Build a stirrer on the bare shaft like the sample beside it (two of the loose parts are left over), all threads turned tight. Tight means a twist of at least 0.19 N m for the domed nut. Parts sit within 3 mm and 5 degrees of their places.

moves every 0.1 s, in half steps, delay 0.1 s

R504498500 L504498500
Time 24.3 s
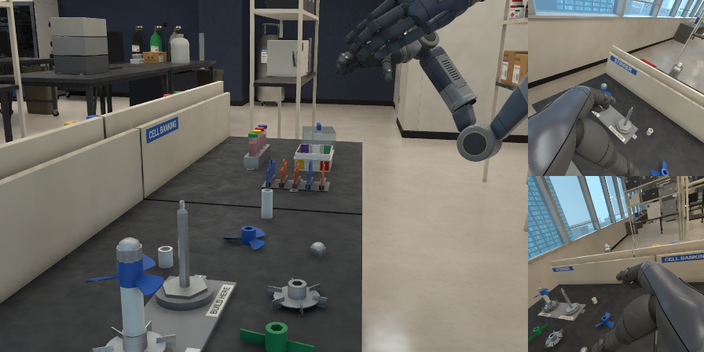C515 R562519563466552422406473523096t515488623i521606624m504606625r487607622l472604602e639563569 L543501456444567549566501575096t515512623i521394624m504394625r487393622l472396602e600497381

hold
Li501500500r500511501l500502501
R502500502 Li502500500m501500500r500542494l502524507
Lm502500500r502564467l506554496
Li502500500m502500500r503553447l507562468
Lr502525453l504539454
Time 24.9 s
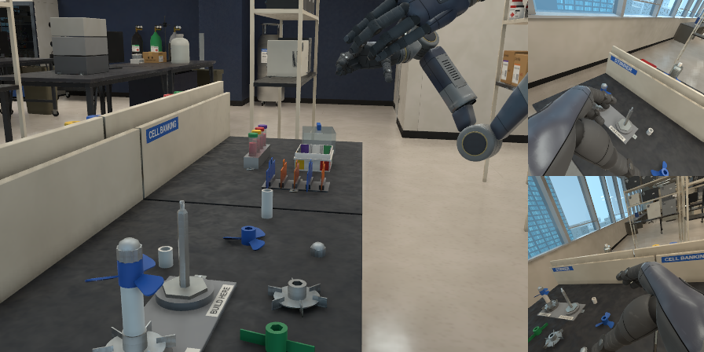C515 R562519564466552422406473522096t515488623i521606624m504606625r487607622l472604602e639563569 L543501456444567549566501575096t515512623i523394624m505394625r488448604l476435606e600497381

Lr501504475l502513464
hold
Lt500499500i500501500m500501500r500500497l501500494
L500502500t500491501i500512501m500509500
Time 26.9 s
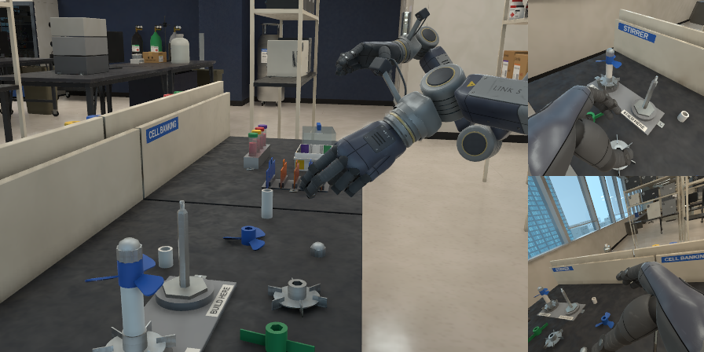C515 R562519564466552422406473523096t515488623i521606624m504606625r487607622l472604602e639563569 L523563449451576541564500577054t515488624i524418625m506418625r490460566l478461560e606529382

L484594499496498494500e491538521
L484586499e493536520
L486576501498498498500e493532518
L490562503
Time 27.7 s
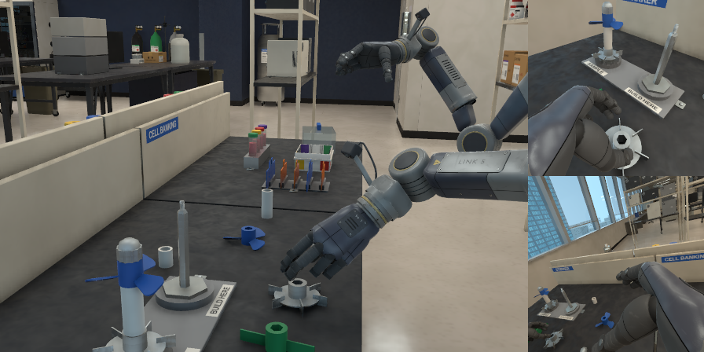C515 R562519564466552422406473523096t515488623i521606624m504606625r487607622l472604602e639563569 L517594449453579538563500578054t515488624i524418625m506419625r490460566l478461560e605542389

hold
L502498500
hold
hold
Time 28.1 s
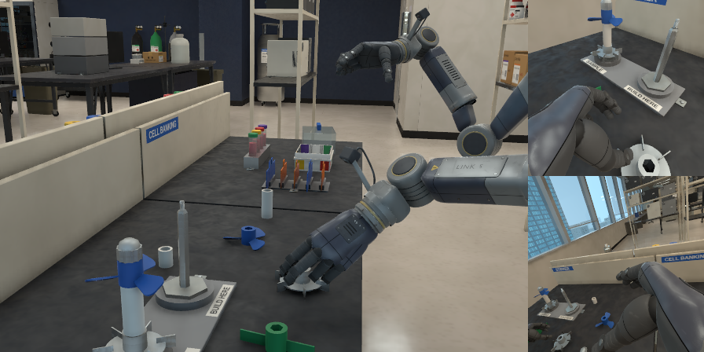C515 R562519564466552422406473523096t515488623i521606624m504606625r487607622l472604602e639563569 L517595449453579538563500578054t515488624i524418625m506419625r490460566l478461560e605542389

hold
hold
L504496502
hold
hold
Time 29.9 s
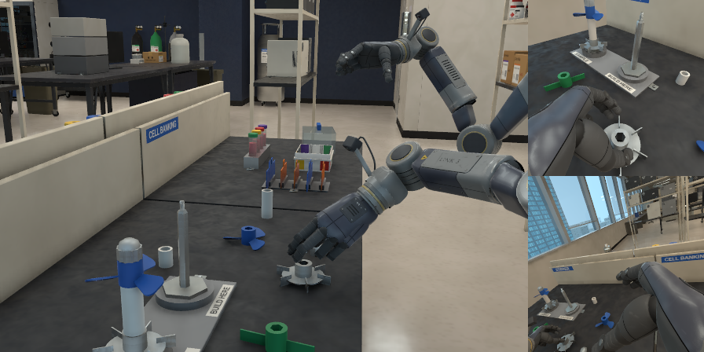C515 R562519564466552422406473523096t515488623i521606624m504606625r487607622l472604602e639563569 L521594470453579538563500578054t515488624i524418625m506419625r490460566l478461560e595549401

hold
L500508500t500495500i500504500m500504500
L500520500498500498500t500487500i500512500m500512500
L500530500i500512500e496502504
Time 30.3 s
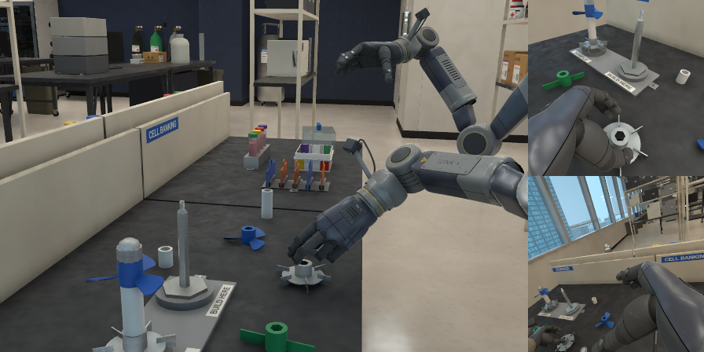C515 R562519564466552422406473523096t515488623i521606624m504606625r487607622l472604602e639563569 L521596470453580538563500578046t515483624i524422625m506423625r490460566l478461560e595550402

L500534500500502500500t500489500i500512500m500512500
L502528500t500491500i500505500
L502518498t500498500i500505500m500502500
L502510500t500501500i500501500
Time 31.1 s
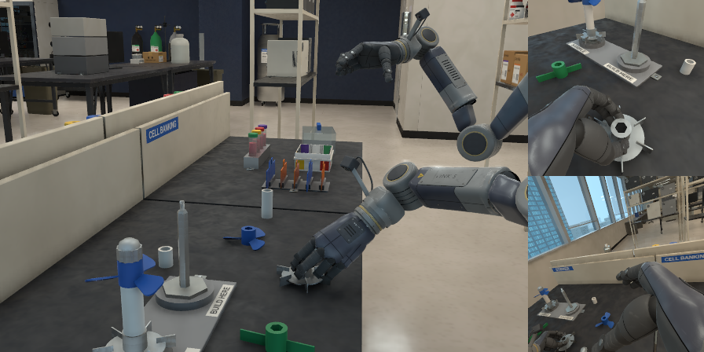C515 R562519564466552422406473523096t515488623i521606624m504606625r487607622l472604602e639563569 L521603470454580538564500577023t515472624i524434625m506434625r490460564l479461557e596551402

Lm499509497r500500497l501499497
hold
Li498510497r500500497
L502494500m500508497r500500497l500500498
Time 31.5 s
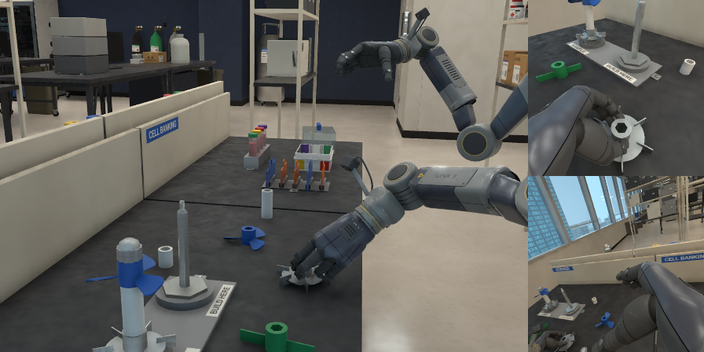C515 R562519564466552422406473523096t515488623i521606624m504606625r487607622l472604602e639563569 L521603470454580538564500577023t515473624i524435626m506434625r490460561l479460555e596551402

L500488498
L498476498t503481494r500499497l500500498
L496466496t503478493i499511496m500510496l500499498e488486495
L490456495t503476492i498513496m500511496e484480493
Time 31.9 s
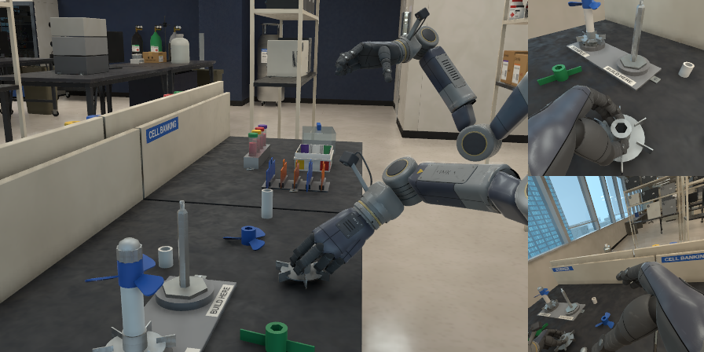C515 R562519564466552422406473523096t515488623i521606624m504606625r487607622l472604602e639563569 L520599469454580538563500577023t515473624i524435625m506434625r490459557l479460552e595550401

L484446493500502500500t503475492r500499499e483476491
L475438489500504500500i498513496l500499499e483470487
L469432486500506500500m499512495r499499499e481462485
L461424484500510500500e481454483
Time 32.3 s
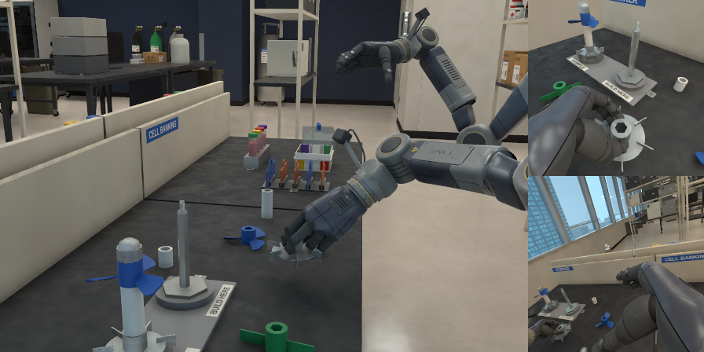C515 R562519564466552422406473523096t515488623i521606624m504606625r487607622l472604602e638563569 L514586467455580539566500576023t515472624i524434625m506434625r490458556l478459551e592543398

L453418481500510502500e479448481
L442416475500512502500e479442481
L436416474500514500500e479440485
L432420472500512500500e477442491
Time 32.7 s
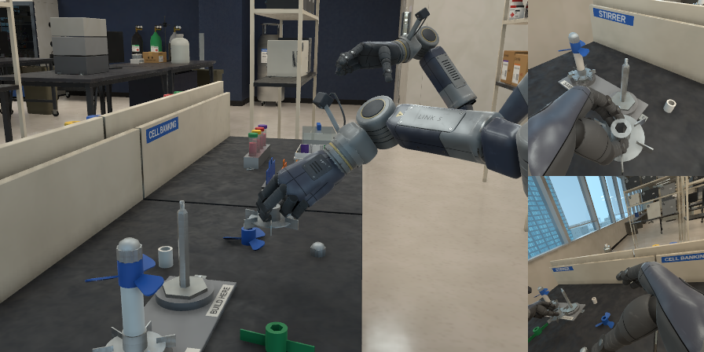C515 R562519564466552422406473523096t515488623i521606624m504606625r487607622l472604602e639563569 L501569462459580543572500569023t515472624i524434625m506434625r490458556l478458551e587530394

L428426470500512502500e478448497
L422434469500512502500e476450503
L418444465500512502500e473458512
L422462467500510502500e471468518
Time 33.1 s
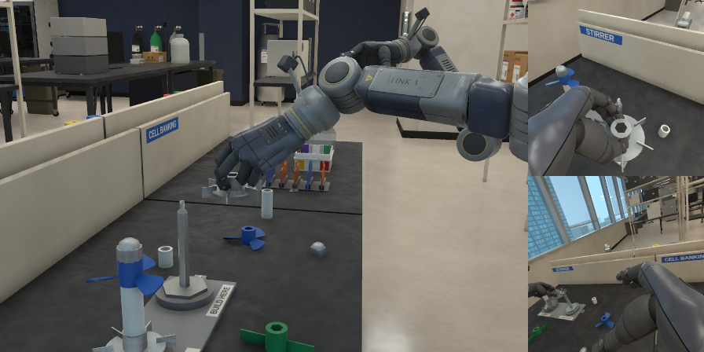C515 R562519564466552422406473523096t515488623i521606624m504606625r487607622l472604602e639563569 L484555455463580547579500562023t515472624i524434625m506434625r490458556l478458551e582519394

L428478470500506500500e473478522
L442494475500504500500e473492526
L459508480e481500521
L477514489
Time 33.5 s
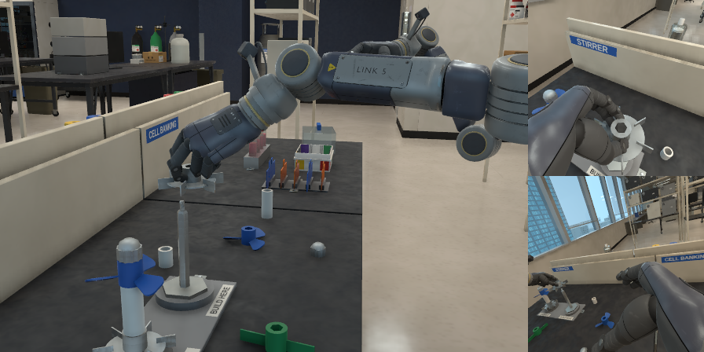C515 R561519564466552422406473523096t515488623i521606624m504606625r487607622l472604602e639563569 L470553449465580549581500559023t515472624i524434625m506434625r490458556l478458551e577516399

L492512496
L500506498
hold
hold
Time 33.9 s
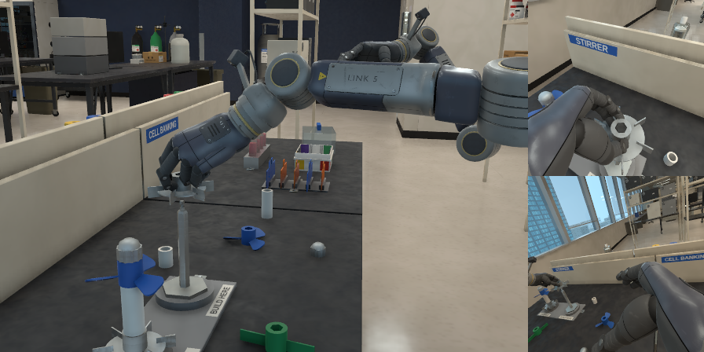C515 R562519564466552422406473523096t515488623i521606624m504606625r487607622l472604602e639563569 L468555449465580548581500559023t515472624i524434625m506434625r490458556l478458551e577517400

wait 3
L504496502
hold
L504494502
hold
hold
L504498500498500502500
L504502500496502502500
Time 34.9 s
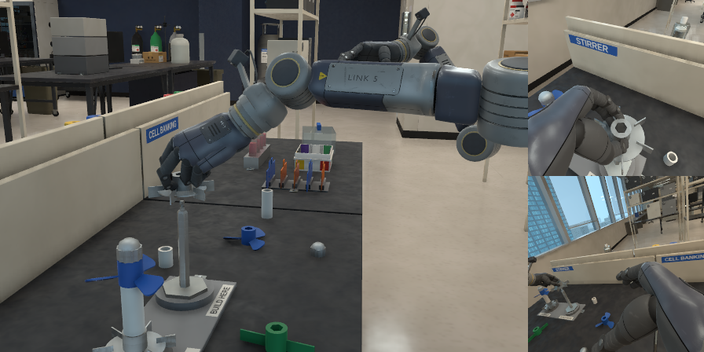C515 R562519564466552422406473523096t515488623i521606624m504606625r487607622l472604602e639563569 L468555449465580548581500559023t515472624i524434625m506434625r490458556l478458551e577518400

L504506500496502502500
L504508500
L504510502
L504512502t504475491i498514495m500512495r500499500
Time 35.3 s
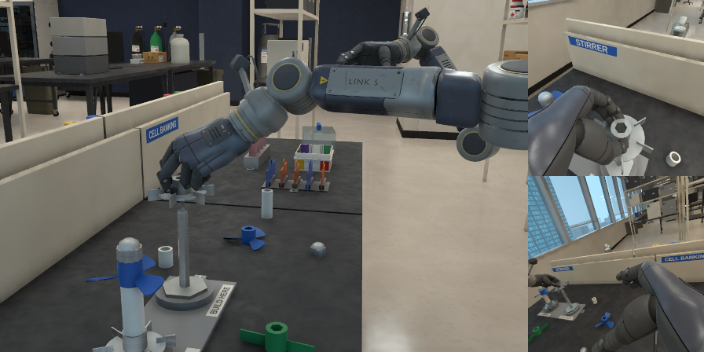C515 R562519564466552422406473523096t515488623i521606624m504606625r487607622l472604602e639563569 L468558449464581547581502558023t515472624i524434625m506434625r490458556l478458551e577519400

L504514500
L504514500
L504514500
L504514502
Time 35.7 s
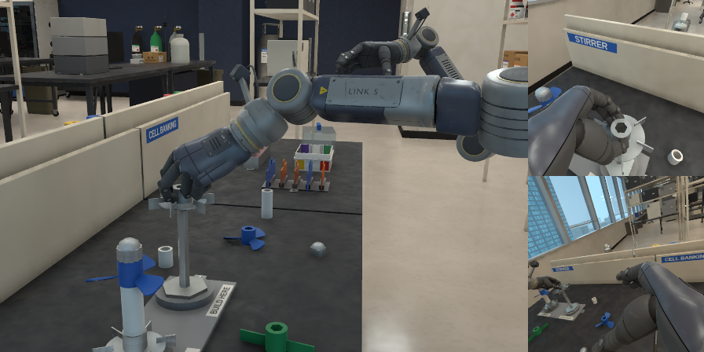C515 R562519564466552422406473523096t515488623i521606624m504606625r487607622l472604602e639563569 L468562449464581547581502558022t515472624i524434625m506434625r490457556l478458551e577521400

L504518502
L504522502e496506506
L504530502
L504538502
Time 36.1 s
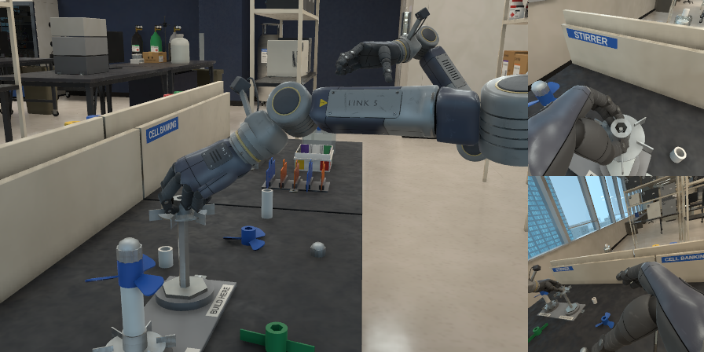C515 R562519563466552422406473522096t515488623i521606624m504606625r487607622l472604602e639563569 L468567449464581547581502558022t515472624i524434625m506434625r490457556l478458551e578524401

L502550502
L502556502
L504560502e497526516
L504560502e497522516
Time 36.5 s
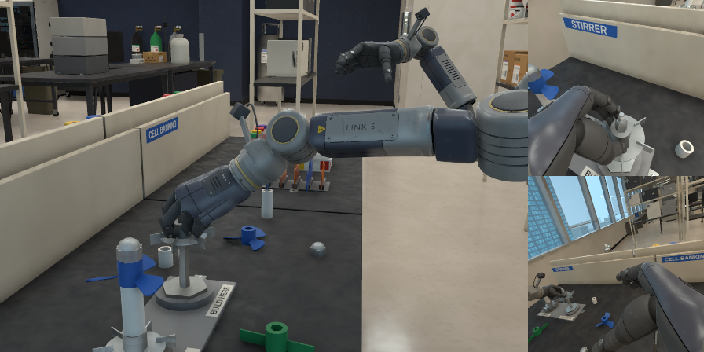C515 R562519563466552422406473523096t515488623i521606624m504606625r487607622l472604602e639563569 L468579449464581547581502558022t515472624i524434625m506434625r490457556l478458551e578530404

L504556502
L504550502
L504540502
L502530502
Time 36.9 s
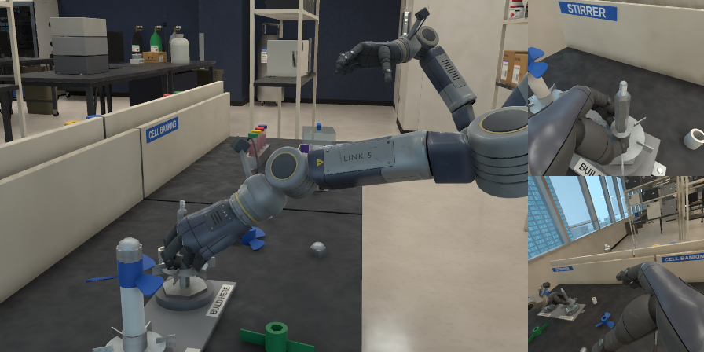C515 R562519563466552422406473523096t515488623i521606624m504606625r487607622l472604602e639563569 L468593449464581547581502558022t515472624i524434625m506434625r490457556l478458551e578536407

L502518502
L504508502
hold
hold
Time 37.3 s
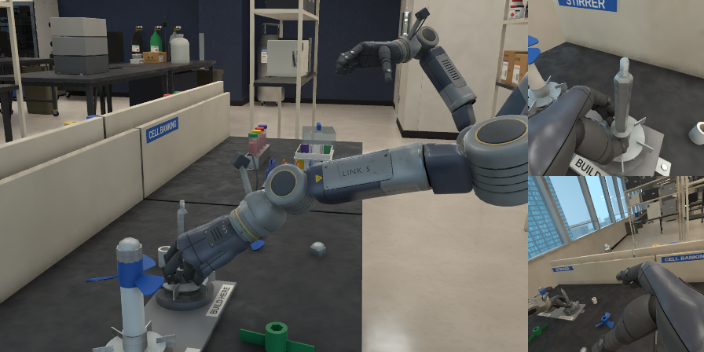C515 R562519563466552422406473522096t515488623i521606624m504606625r487607622l472604602e639563569 L468596449464581547581502558022t515472624i524434625m506434625r490457556l478458551e578537408

L502498502t503482495i498511497m500509497
Lt501494499i499504499m500503499
Lt500501500i500499500m500499500
Lt500502500i500498500m500498500
Lt500503500i500497500m500496500
Lt500504500i500496500m500495500
Lt500512500i500489500m500487500r500501502l500501504
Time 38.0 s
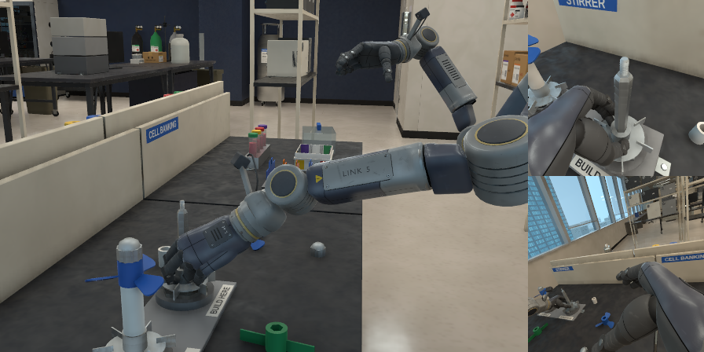C515 R562519564466552422406473523096t515488623i521606624m504606625r487607622l472604602e639563569 L468596449464581547581502558029t515475624i523431625m506431625r490457556l478458551e578537408

Lt500510500m500488500r500502506l500501503
Lm500493500r500501504l501502506
Lr500501503l500500503
Lr500500502l500500503
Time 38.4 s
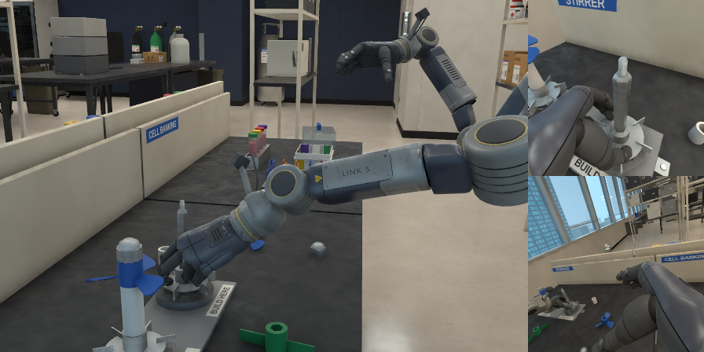C515 R562519564466552422406473523096t515488623i521606624m504606625r487607622l472604602e639563569 L468596449464581547581502558050t515485624i524421626m506420625r490459561l478460555e578537408

Ll500500502
Lr500500502
Lr500500502
Lr500500502l501500501
L504500500r500500502
L504498500
L506490498l500501501
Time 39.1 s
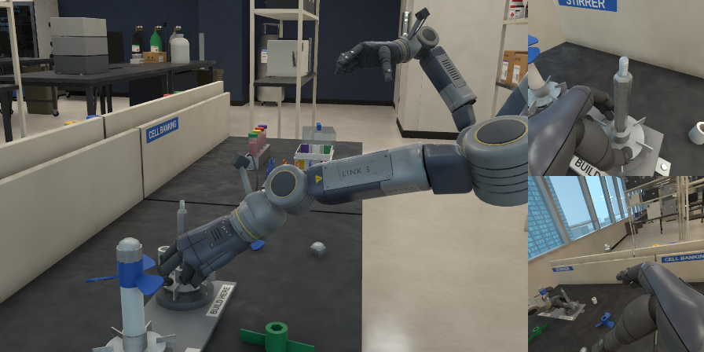C515 R562519564466552422406473523096t515488623i521606624m504606625r487607622l472604602e639563569 L468596449464581547581502558050t515486624i524421626m506420625r490459565l479460559e578538408

L508482496r500501501
L512474493e499486486
L516466493
L523456491
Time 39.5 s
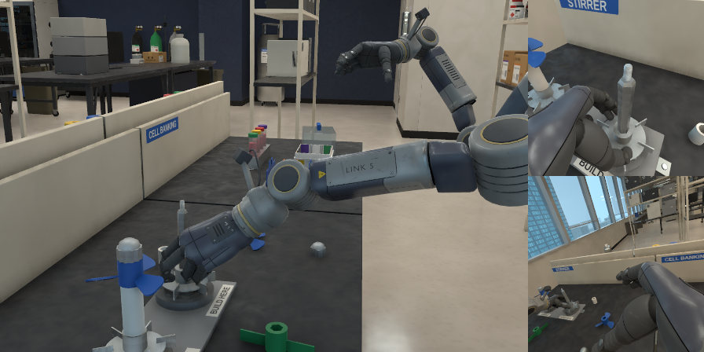C515 R562519564466552422406473522096t515488623i521606624m504606625r487607622l472604602e639563569 L470592448464581547581502558050t515486624i524421626m506420625r490460566l478461560e580535404

L534446492500502500500
L548440497
L562438506502504500500e535482456
L575442520502506500500e540486458
